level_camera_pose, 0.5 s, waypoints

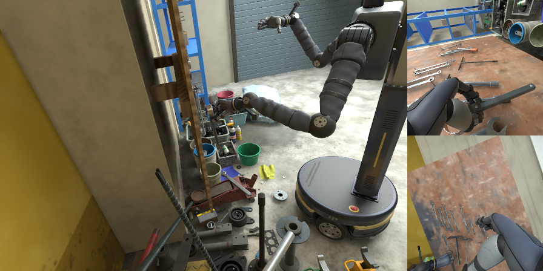R 352 233 1451, -45 34 -83, -86 -42 30, 96, tips 15 -12 123, 21 106 124, 4 106 125, -13 107 122, -28 104 102. L -29 548 1027, -86 50 -14, 16 0 -99, 15, tips 16 -30 124, 24 -60 125, 7 -61 125, -10 -42 56, -22 -42 51. Camera 1370, -7 53 85, 99 14 0
R588558613455534417414458530096t500500500i500500500m500500500r500500500l500500500 L493637507414550486516500401015t500500500i500500500m500500500r500500500l500500500

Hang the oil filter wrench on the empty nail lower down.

L484638505414550486516500401000t501484495i498509497m499507497r500501500
